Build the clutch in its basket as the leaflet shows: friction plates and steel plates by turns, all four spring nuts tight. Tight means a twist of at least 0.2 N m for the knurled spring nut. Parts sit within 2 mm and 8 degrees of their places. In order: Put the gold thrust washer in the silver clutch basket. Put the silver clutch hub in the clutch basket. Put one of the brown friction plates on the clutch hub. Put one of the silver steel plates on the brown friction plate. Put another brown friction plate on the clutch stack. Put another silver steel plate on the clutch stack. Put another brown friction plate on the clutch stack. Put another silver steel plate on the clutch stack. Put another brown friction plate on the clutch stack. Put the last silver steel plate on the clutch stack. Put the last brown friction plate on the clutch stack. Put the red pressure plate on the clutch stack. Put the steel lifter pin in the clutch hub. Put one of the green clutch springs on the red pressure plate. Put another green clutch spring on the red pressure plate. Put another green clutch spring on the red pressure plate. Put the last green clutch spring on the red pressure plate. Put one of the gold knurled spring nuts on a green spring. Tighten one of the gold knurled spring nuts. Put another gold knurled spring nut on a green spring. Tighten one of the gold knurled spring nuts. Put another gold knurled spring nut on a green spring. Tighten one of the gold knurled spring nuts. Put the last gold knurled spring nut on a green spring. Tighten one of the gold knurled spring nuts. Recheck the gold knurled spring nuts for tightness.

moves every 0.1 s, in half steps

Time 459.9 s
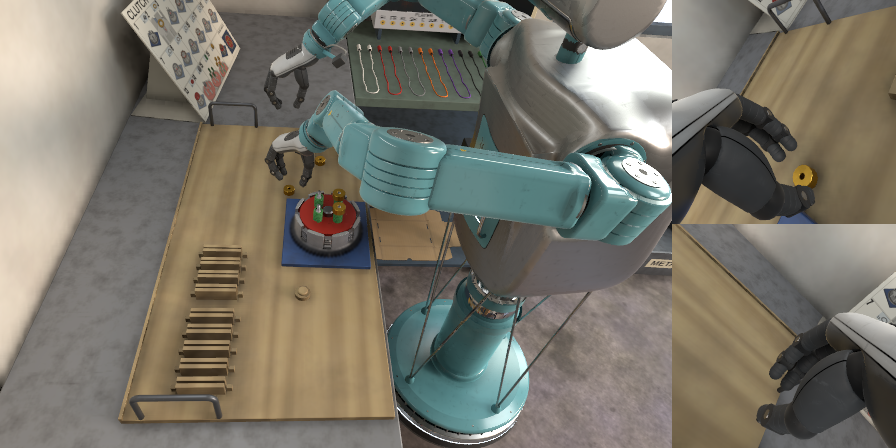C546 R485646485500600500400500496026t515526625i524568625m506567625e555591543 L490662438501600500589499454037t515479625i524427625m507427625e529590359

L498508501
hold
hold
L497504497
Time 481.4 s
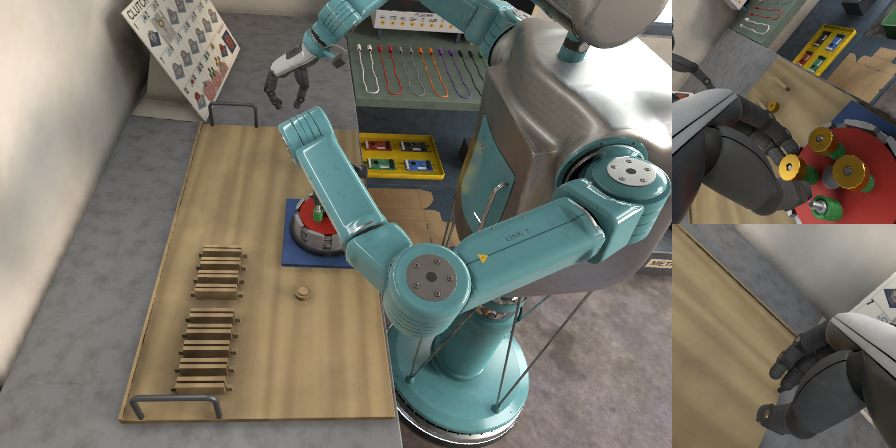C546 R485646484500600500400500496026t515526625i524568625m506567625e555590543 L505648412499600499498499400026t515474624i524433625m506433625e537611330

L501500502503398500500t500499500
L501498502503402500500m500501500e514506476
L500498500503400500500t500496500i500504500m500505500
L500500500503398500500t500495500
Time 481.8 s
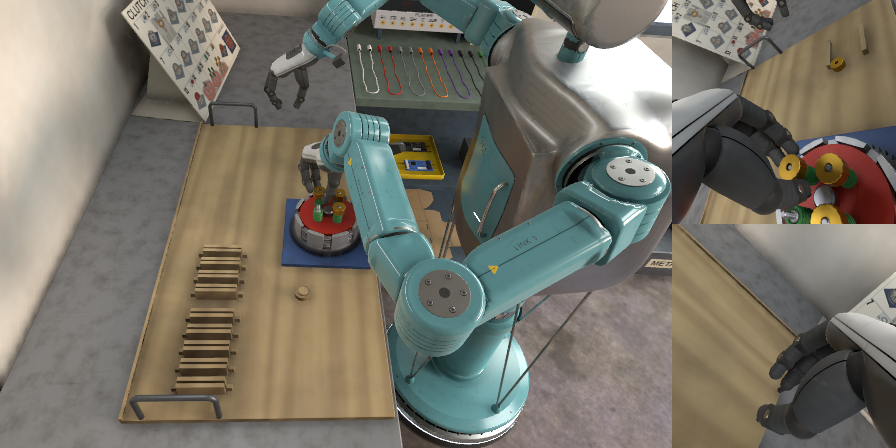C546 R485646485500600500400500496026t515526625i524568625m506567625e555590543 L505648412499600499566500425021t515472624i524435625m506436625e540611324

L498498501503424500500t500495500i500504500m500505500
L498500501503464500500t500501500i500499500m500501500
L500502500500520500500t501495499i500501500m500503499
L502502499497572500500t502489497i499504499m500504498
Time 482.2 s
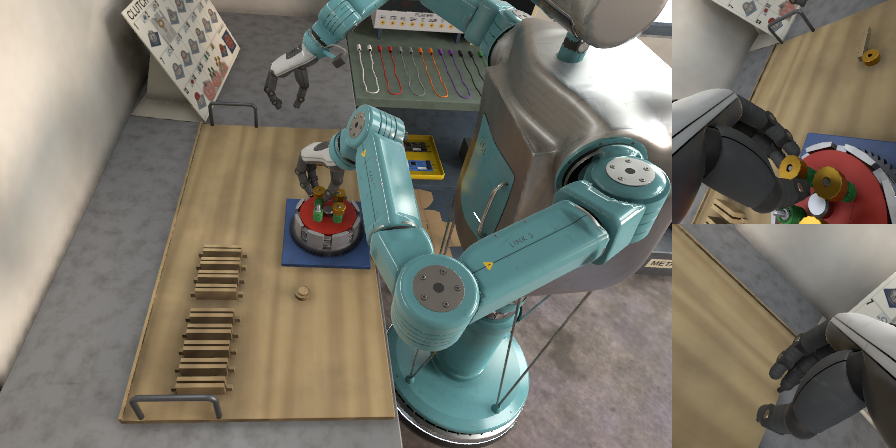C546 R485646485500600500400500496026t515526625i524568625m506567625e555590543 L505648412499600500573501432019t515471624i524436625m507437626e539612326

L500500500497596500500t502488497i499505499m500505498
L500500500500600500500t501488496i499505498m500506497
L498500501500602500500
L498498501500606500500t500489497
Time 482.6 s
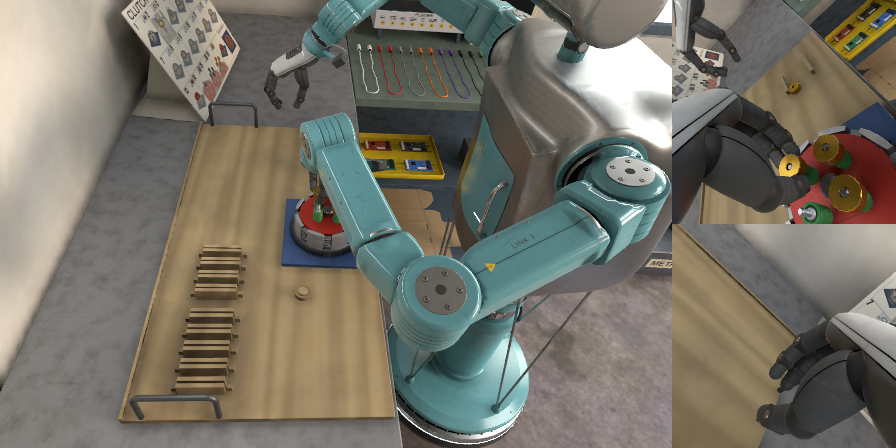C546 R485646485500600500400500496026t515526625i524568625m506567625e555590543 L505648412499600500517500401017t517469624i524436625m507438625e539611325

L500498500498606501500t499489497
L501498502498606501500t499490497
L501498502500582500500t499495498i500502499m500502499
L501498502500540500500t501500500i500499500m500501500
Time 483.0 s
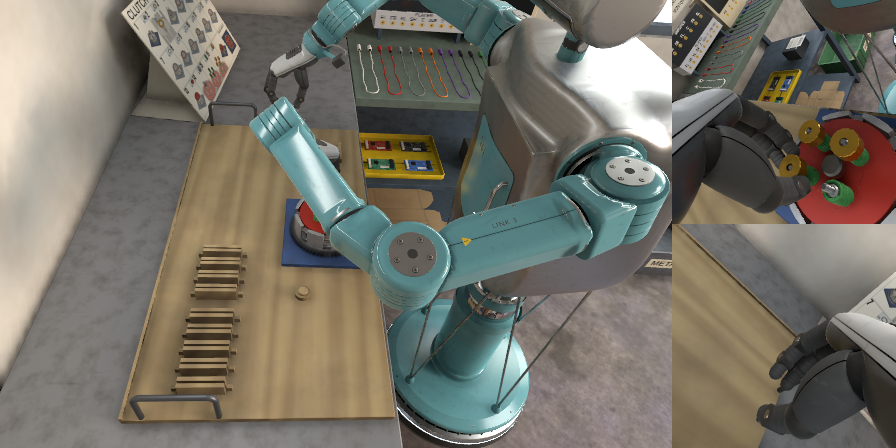C546 R485646485500600500400500496026t515526625i524568625m506567625e555590543 L505648413499600501446500416018t516470624i524436625m507438625e533612339

L502498499498486501500t500501500m500499500
L502498499498434501500t500501500i500498500m500498500
L502500499500402500500i500498500m500498500e531498424
L500500500503394500500
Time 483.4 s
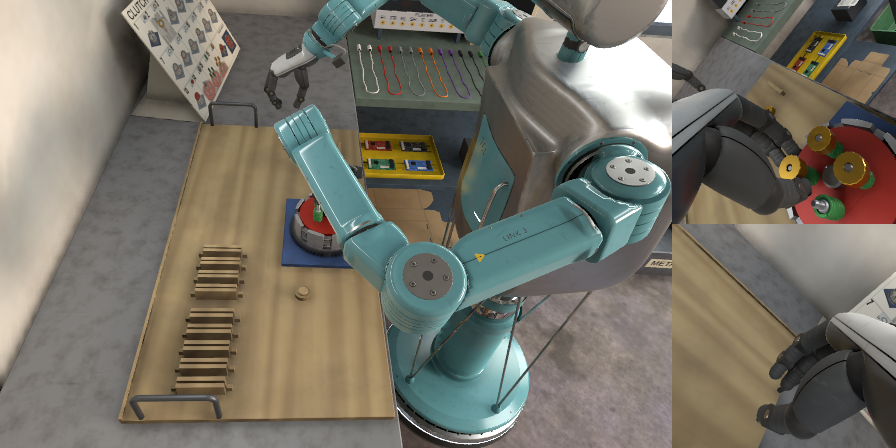C546 R485646485500600500400500496026t515526625i524568625m506567625e555589543 L505648412499600499483499402022t516472624i524434625m507435625e536612331

L500500500503394500500i500501500
L503500500503398500500i500501500e518506468
L501500502503398500500t499496500i500503500m500505500e507518492
L500500500503396500500t499501500
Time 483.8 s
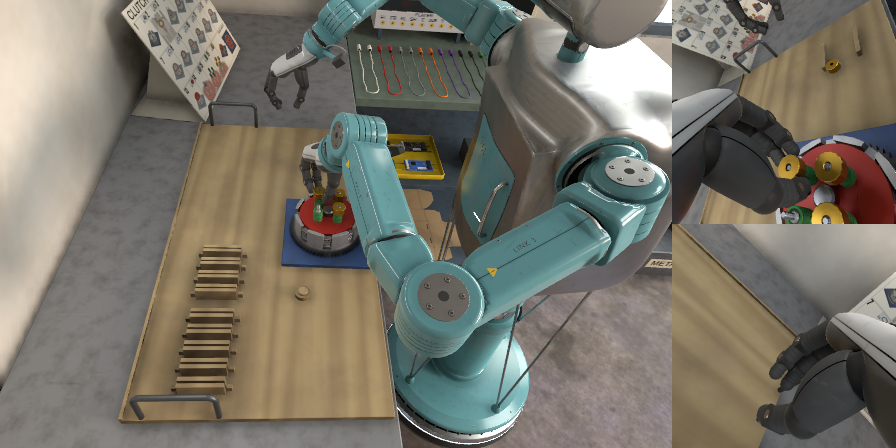C546 R485646485500600500400500496026t515526625i524568625m506567625e555590543 L505648412499600499564500423020t516471624i524435625m507436626e540613324

L498498501503416500500i500503501m500499500
L500498500503456500500t500497499i500499500m499502499
L500500500500508500500t501490498i500501499m499504498
L500502500497562500500t501487497i499503498m499506497
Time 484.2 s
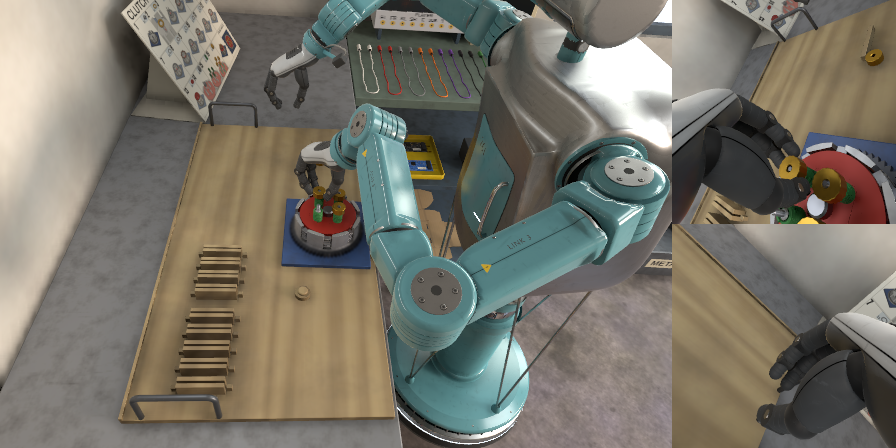C546 R485646485500600500400500496026t515526625i524568625m506567625e555590543 L505648412499600500576501435019t516470624i524436625m506437625e539614327

L499500498497594500500t501489498m500506498
L499500498500602500500t500489497i499504499m500506498
L498500501500602500500
L498500501500604500500t498490497m500506498
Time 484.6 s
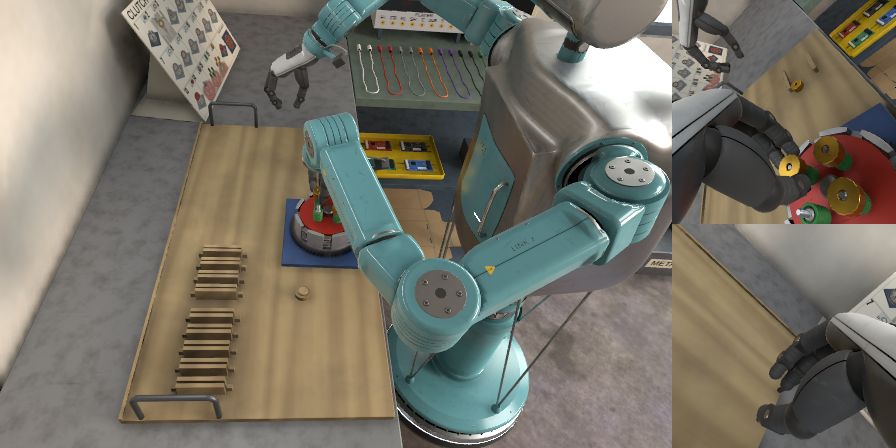C546 R485646484500600500400500496026t515526625i524568625m506567625e555590543 L505648412499600499511499401017t517469624i523436625m506437625e539613325

L498500501500606500500
L498500501500608500500
L501498502500588500500t499494499i500503500m500503499
L501498502500548500500t500499500i500501500m500501500
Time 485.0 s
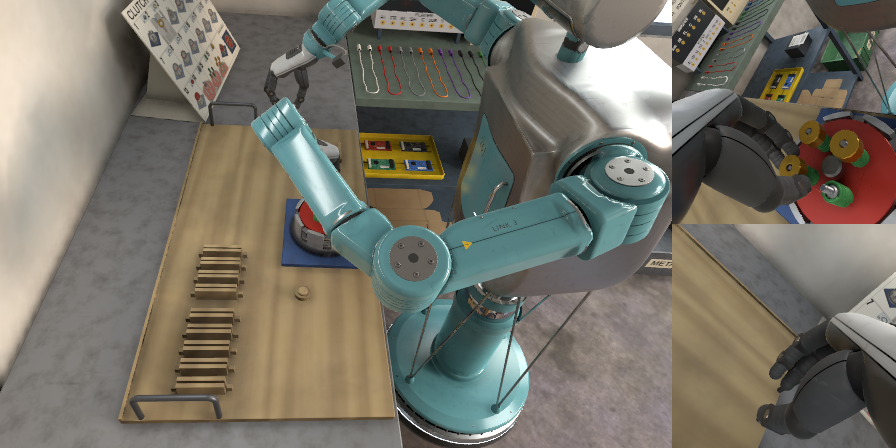C546 R485646485500600500400500496026t515526625i524568625m506567625e555590543 L505648412499600501447500415018t517470624i524436625m506437625e533613339

L501500502498518501500t500501500i500499500m500499500
L500500500t500501500i500498500m500498500
L500500500i500498500
hold
Li500500499
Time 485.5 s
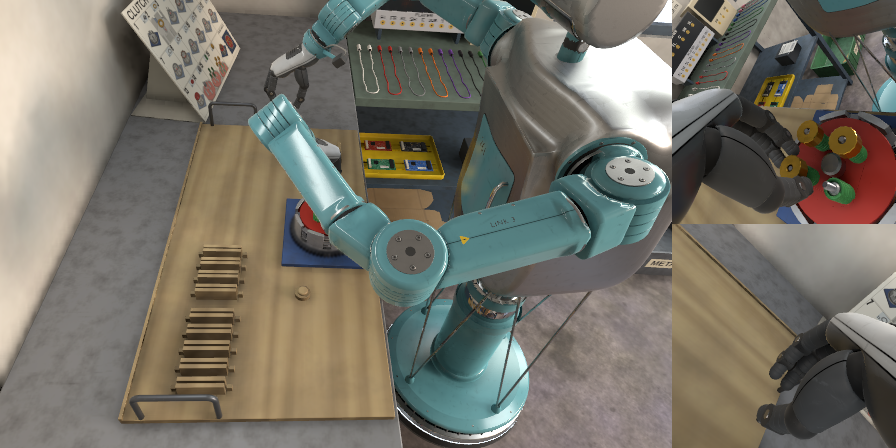C546 R485646485500600500400500496026t515526625i524568625m506567625e555590543 L505648412499600500443500418022t518472624i524434625m506435625e533612341

L500500500500480500500t499500499i500501500
L500500500500438500500e519502447
L499500498502406499500i500501500
L502500499503396500500t500499500
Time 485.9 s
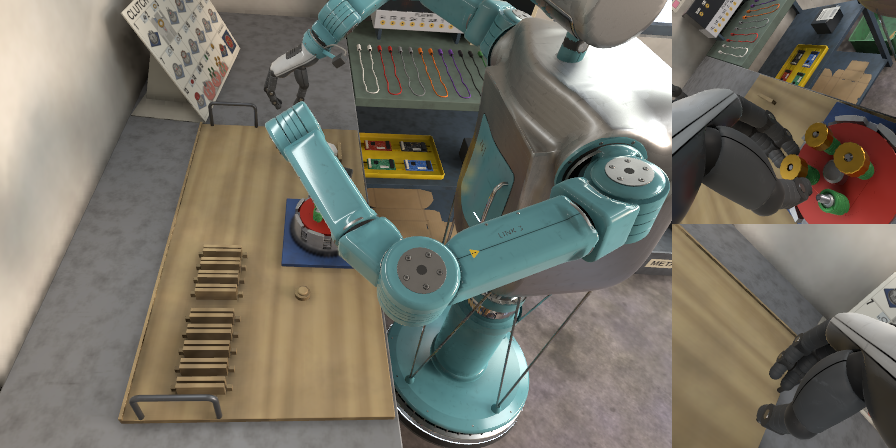C546 R485646485500600500400500496026t515526625i524568625m506567625e555590543 L505648412499600499479499402022t517472624i524435625m506435625e536613332

L502500499503396500500
L501500502503398500500e520502464
L501500502504398499500t498498501i500498501m500505500e510516490
L500500500504396499500t498497501
